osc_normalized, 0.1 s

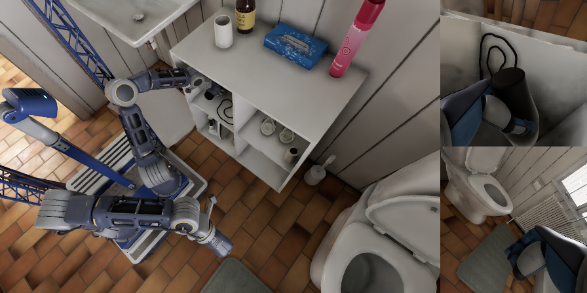R 627 119 712, 0 0 -100, 100 0 0, 0, tips 18 37 67, 14 40 105, 5 37 63, -9 34 56. L 79 656 545, -50 54 -68, -85 -15 50, 64, tips 14 -2 105, 18 -77 105, 4 -80 105, -11 -79 102. Camera 674 136 1484, -33 27 -90, 75 65 -8

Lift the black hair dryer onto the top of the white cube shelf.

[-0.007, 0.013, 0.001, 0.008, 0.000, 0.020, 1.00, 0.000, 0.000, 0.000, 0.000, 0.000, 0.000, 0.000, 0.000, 0.000, 0.000, 0.000, 0.000, 0.003, -0.030, 0.007, 0.004, 0.000, -0.007, -0.22, 0.000, 0.000, 0.000, 0.000, 0.000, 0.000, 0.000, 0.000, 0.000, 0.000, 0.000, 0.000]
